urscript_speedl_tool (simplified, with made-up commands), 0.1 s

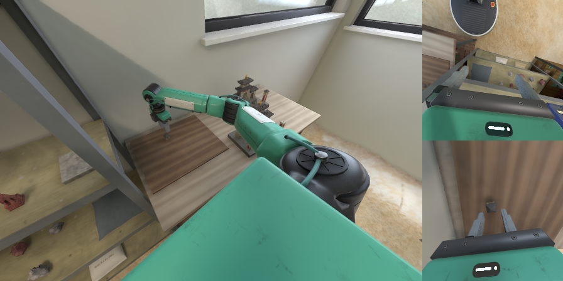R -254 537 572, 1 100 0, 76 0 -65, 40. L -381 256 -66, 0 100 0, -75 0 -66, 110. Base. Head -41 48. Camera 1477, 0 75 67, 100 0 0

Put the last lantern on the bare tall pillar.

right: speedl(in_tool([-0.018, -0.016, 0.077, 0.00, 0.00, 0.00]), a=5)
right: rq_move(163)
left: speedl(in_tool([0.000, 0.000, 0.000, 0.00, 0.00, 0.00]), a=5)
left: rq_move(0)
set_base([0.000, 0.000, 0.00])
set_head([0.00, 0.00])
